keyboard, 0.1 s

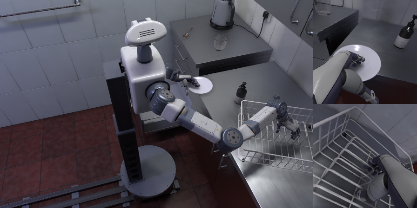R 662 1101 783, -1 100 0, 97 1 -23, 63, tips 15 13 125, 21 91 125, 4 91 125, -12 85 122, -28 86 109. L 210 1157 1190, 50 71 -50, -73 3 -68, 96, tips 15 11 123, 21 -104 125, 4 -105 125, -13 -104 122, -28 -103 103. Base. Camera 2077, -2 74 68, 100 3 0

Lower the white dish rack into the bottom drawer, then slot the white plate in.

R> x15 L> a1 r7
